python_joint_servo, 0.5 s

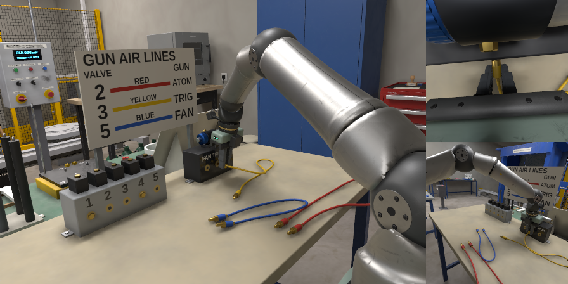R joints 26 58 -11 60 19 54 -41, 657 -357 51, 19 -1 -98, -1 -100 0, 14. Torso joints 530. Camera -15 423 411, 65 -71 -26, -74 -67 -4
arm.servo_j([0.457, 1.008, -0.198, 1.054, 0.324, 0.944, -0.713])
arm.gripper.move(0.014)
torso.move(0.530)

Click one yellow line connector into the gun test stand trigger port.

arm.servo_j([0.452, 1.062, -0.200, 0.949, 0.321, 0.989, -0.683])
arm.gripper.move(0.000)
